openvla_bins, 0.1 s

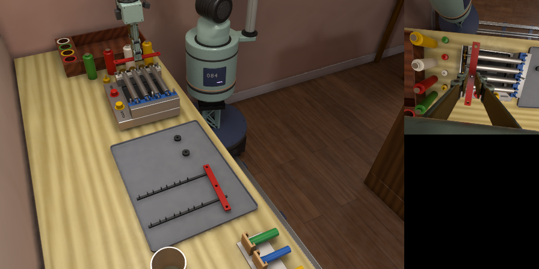R -291 -360 1525, 1 75 67, 38 61 -69, 21. Base. Camera 980, 0 -73 -68

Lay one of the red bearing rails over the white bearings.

127 132 134 128 127 127 15 128 128 128
